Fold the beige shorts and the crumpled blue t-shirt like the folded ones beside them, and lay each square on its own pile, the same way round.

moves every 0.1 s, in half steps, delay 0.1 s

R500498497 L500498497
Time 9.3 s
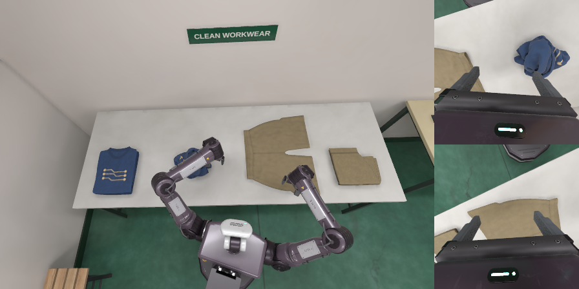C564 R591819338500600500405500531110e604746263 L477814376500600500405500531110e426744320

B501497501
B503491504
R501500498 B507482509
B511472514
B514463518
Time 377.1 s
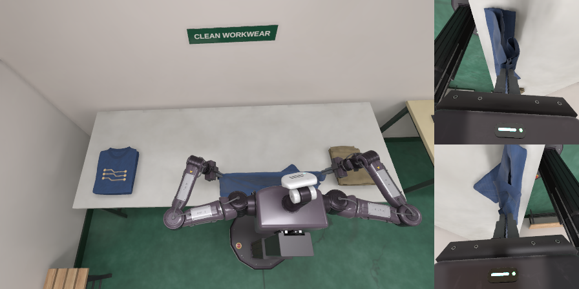C564 R641833361443582498501499400003e696772289 L489833360557582498501502600004e436768288

R501524533499500492500 L500524531499502507500
R500524534499500492500 L500524531498502509500
R498524533498498490500 L501524533498502509500
R501526533498498490500 L500526534501502508500
R501526533499498492500 L498526533499500510500
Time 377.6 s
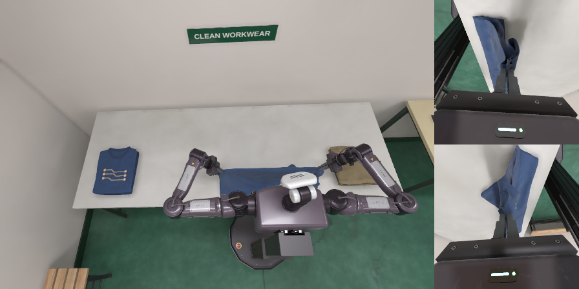C564 R641840371450587496503497400003e697773303 L489840370550586496502504600004e435772301

R500524531499498492500 L500524531498500509500
R500524531498500490500 L500524531498502509500
R501526533498500490500 L500526531497502510500
R501526533498498490500 L500526531497502510500
R500526531496498489500 L501526533498502511500
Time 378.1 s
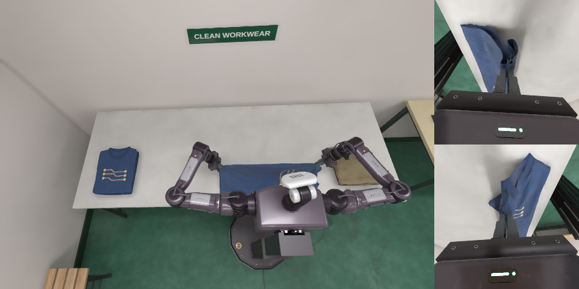C564 R641848381458590493503494400003e696775317 L489848379543590494502506600004e435777315

R500526531496498489500 L500526531497502513500
R500526531496498489500 L500526531497500510500e514508557
R500526531496500489500e483504554 L501526533497500510500e518502553
R500526531498500487500e480494554 L500524534498502511500e520502554
R500524531499498489500e477492557 L500526531498502511500e520500554
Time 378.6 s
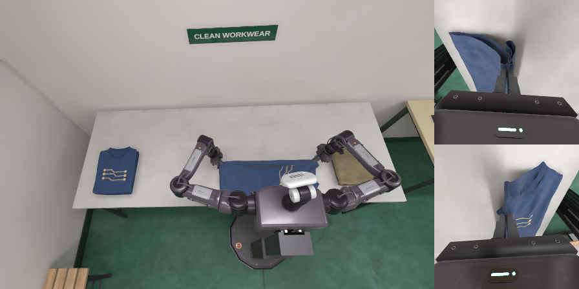C564 R641856390467594489504490401003e692778331 L489856389533594490503510599004e439780329

R500524531498498490500e474494554 L500526531497502510500e524500555
R500524534498498490500e472492555 L500524531497502510500e527496555
R501526533498498490500e468490552 L500524531497500510500e528494553
R501524533498500490500e467490551 L498524533498500509500e529492549
R498524533498500493500e467490548 L501524533499500507500e532488546
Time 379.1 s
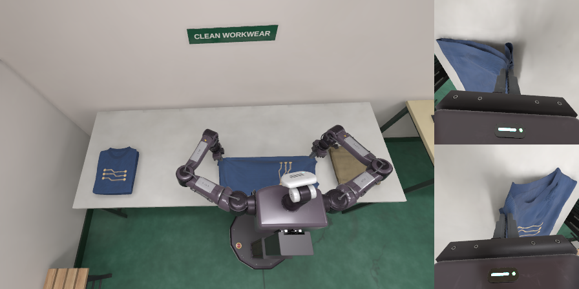C564 R641863400477596486505486401003e686775345 L489863399523596486503514599004e445779342

R498524533500500494500e465492547 L501524533500500506500e530488545
R500522534500500494500e465498544 L500524534500500506500e535494546
R501522533500500494500 L500524534499500507500e539494550
R500524534500500494500 L500522534499502507500e542494549
R500524534500500494500 L500522534500502506500e541502541
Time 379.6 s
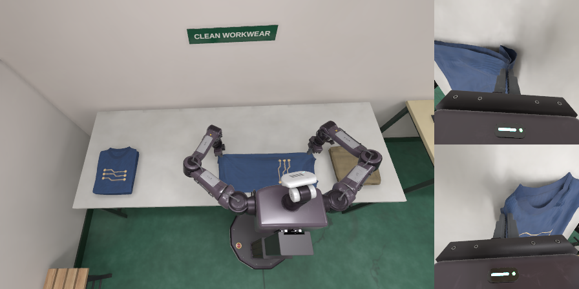C564 R641870410483597484504485401003e677774356 L489871409517597485502515599004e454776354

R501524533500500494500 L501522533499500504500
R500522531500500494500 L500524531499500504500
R498522530500500494500 L500522531500500506500
R499518528500500494500 L499520528499500507500
R500518524500498494500 L499516526
